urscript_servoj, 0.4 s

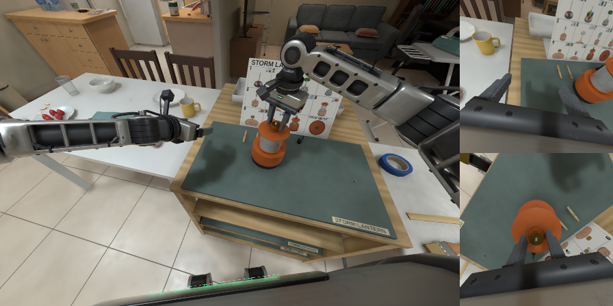R joints 73 39 -67 91 76 -102 99, 490 -201 994, 0 0 -100, 78 62 0, 38. L joints 83 42 -105 110 23 -38 -108, 537 63 970, 69 -45 -57, -54 -84 0, 97. Torso joints 458. Base. Head -6 51. Camera 116 -8 1326, 63 -7 -78, -11 -99 0
servoj([1.2684, 0.6812, -1.1613, 1.5799, 1.3332, -1.7817, 1.7268]) # right
rq_move(168) # right
servoj([1.4420, 0.7324, -1.8373, 1.9121, 0.3984, -0.6571, -1.8867]) # left
rq_move(30) # left
set_torso([0.458])
set_base([0.000, 0.000, 0.0000])
set_head([-0.1067, 0.8901])

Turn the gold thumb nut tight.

servoj([1.3045, 0.6948, -1.2181, 1.5815, 1.3647, -1.7475, 0.8480]) # right
servoj([1.4391, 0.7319, -1.8370, 1.9107, 0.3950, -0.6563, -1.8853]) # left
set_torso([0.459])
